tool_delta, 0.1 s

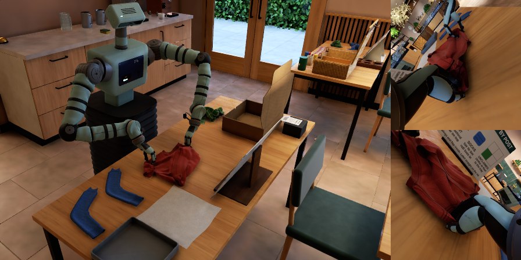R -213 955 1313, 0 100 0, 83 0 -56, 16, tips 13 26 105, 18 55 105, 4 54 105. L -15 954 1478, -1 100 0, 34 0 94, 9, tips 13 -29 105, 17 -52 105, 3 -50 105. Base. Camera 968, 1 50 87, 100 -2 0

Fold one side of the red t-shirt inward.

R501501504501500500491t500505500i500494500m500495500 L500500502499500500491t500495500i500505500m500505500 B500500500
